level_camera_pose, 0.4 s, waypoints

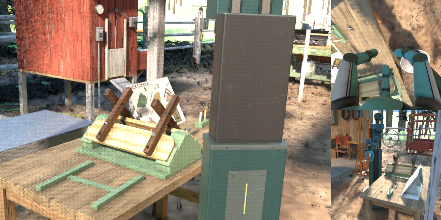R 434 356 1912, 1 99 13, 5 13 -99, 46, tips 0 -31 153, 27 16 152, -26 15 152. Base. Camera 641, 1 25 97, 100 -4 0
R608589728501599513505513401046t500500500i500500500m500500500 B500500500

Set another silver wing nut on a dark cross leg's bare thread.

R608589728502599513505513401046i501500500 B621508581
